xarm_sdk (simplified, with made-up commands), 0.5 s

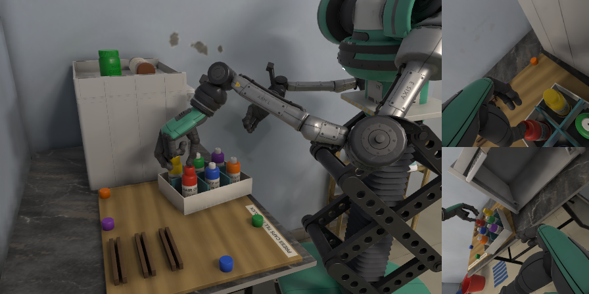R 301 -162 835, -4 98 -19, 93 -3 -36, 96, tips 15 -12 123, 21 106 124, 4 106 125, -13 107 122, -28 104 102. L 566 156 824, -2 -1 -100, -99 -17 2, 30, tips 14 -24 123, 24 -69 125, 6 -69 126, -10 -40 66, -21 -39 60. Base. Camera 529 879 1146, -8 -93 -37, -100 8 1
right.set_servo_cartesian([301.4, -161.8, 834.5, -118.2, -65.7, 28.6])
right.set_gripper_position(850)
right.move_thumb(15.0, -12.0, 123.1)
right.move_index(21.1, 105.7, 124.2)
right.move_middle(4.0, 106.3, 125.3)
right.move_ring(-12.5, 106.7, 121.6)
right.move_little(-28.1, 104.4, 102.2)
left.set_servo_cartesian([565.9, 155.5, 824.3, 178.6, -0.1, -80.4])
left.set_gripper_position(266)
left.move_thumb(13.6, -24.3, 122.9)
left.move_index(24.1, -69.3, 125.5)
left.move_middle(6.2, -69.4, 125.9)
left.move_ring(-9.8, -40.3, 65.8)
left.move_little(-21.4, -39.2, 59.7)
base.move(0.0, 0.0, 0.0)

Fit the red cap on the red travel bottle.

right.set_servo_cartesian([304.9, -161.0, 833.8, -118.1, -65.5, 28.5])
right.move_thumb(14.9, -12.0, 123.1)
left.set_servo_cartesian([558.8, 156.7, 830.8, 180.0, 0.4, -80.4])
left.set_gripper_position(313)
left.move_thumb(16.7, -20.4, 125.8)
left.move_index(24.1, -71.3, 125.5)
left.move_middle(6.1, -71.5, 124.9)
left.move_ring(-9.8, -40.3, 66.0)
left.move_little(-21.0, -39.0, 59.7)
base.move(0.2, -0.1, 0.0)
